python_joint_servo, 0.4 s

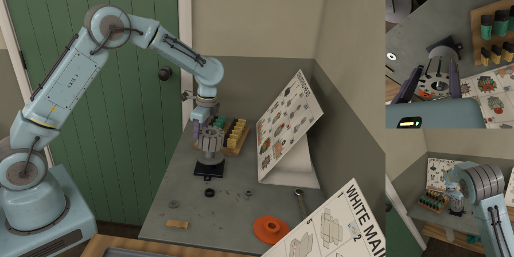R joints 5 36 -5 90 -10 67 29, 602 -68 145, -4 7 -100, 87 49 0, 58. Torso joints 481. Camera 63 -749 606, 52 71 -47, 81 -59 -1
arm.servo_j([0.089, 0.633, -0.090, 1.572, -0.174, 1.162, 0.498])
arm.gripper.move(0.058)
torso.move(0.481)

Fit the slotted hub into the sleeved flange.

arm.servo_j([0.052, 0.621, -0.112, 1.606, -0.187, 1.098, 0.552])
arm.gripper.move(0.049)
